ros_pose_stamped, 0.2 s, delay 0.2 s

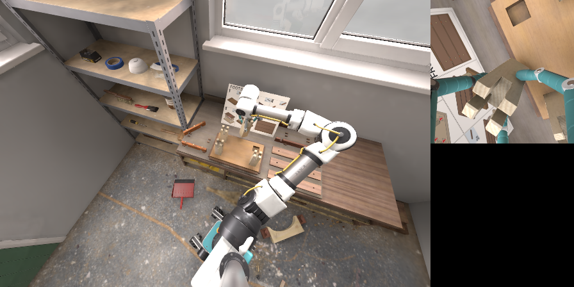R 350 -622 195, -4 -21 -98, 58 79 -19, 44, tips 0 -25 199, 27 14 201, -25 16 201. Base. Head -50 60. Camera 146 -55 949, 32 -38 -87, -77 -64 0
pose: {position: {x: 0.3499, y: -0.6215, z: 0.1954}, orientation: {x: 0.306, y: 0.946, z: -0.106, w: 0.013}}
gripper: {position: 0.0443}
thumb: {thumb_x: 0.0000, thumb_y: -0.0253, thumb_z: 0.1990}
index: {index_x: 0.0269, index_y: 0.0144, index_z: 0.2007}
middle: {middle_x: -0.0252, middle_y: 0.0160, middle_z: 0.2006}
base: {forward: 0.0000, left: 0.0000, turn_left: 0.000}
head: {pan: -0.872, tilt: 1.047}

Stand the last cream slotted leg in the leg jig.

pose: {position: {x: 0.2764, y: -0.6101, z: 0.1813}, orientation: {x: 0.467, y: 0.875, z: -0.125, w: -0.014}}
gripper: {position: 0.0297}
thumb: {thumb_x: 0.0000, thumb_y: -0.0188, thumb_z: 0.1975}
index: {index_x: -0.0014, index_y: 0.0071, index_z: 0.1932}
middle: {middle_x: 0.0019, middle_y: 0.0083, middle_z: 0.1931}
